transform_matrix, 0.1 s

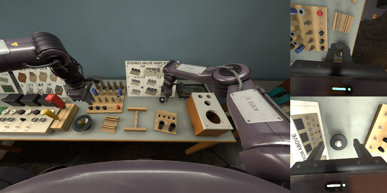R 611 -161 892, 0 0 -100, -100 -1 0, 79. L 427 287 1091, 0 0 -100, -100 0 0, 18. Base. Head 0 52. Camera 132 1 1510, 61 0 -79, 0 -100 0
right matrix: 0.008 -1.000 0.001 0.611 -1.000 -0.008 0.004 -0.161 -0.004 -0.001 -1.000 0.892; gripper: 0.079
left matrix: 0.000 -1.000 0.000 0.427 -1.000 0.000 -0.002 0.287 0.002 0.000 -1.000 1.091; gripper: 0.018
base: 0.000 0.000 0.000
head: 0.000 0.906

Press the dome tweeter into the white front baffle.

right matrix: 0.008 -1.000 0.002 0.611 -1.000 -0.008 0.005 -0.156 -0.005 -0.002 -1.000 0.886
left matrix: 0.000 -1.000 0.000 0.427 -1.000 0.000 -0.003 0.287 0.003 0.000 -1.000 1.091
head: -0.003 0.905
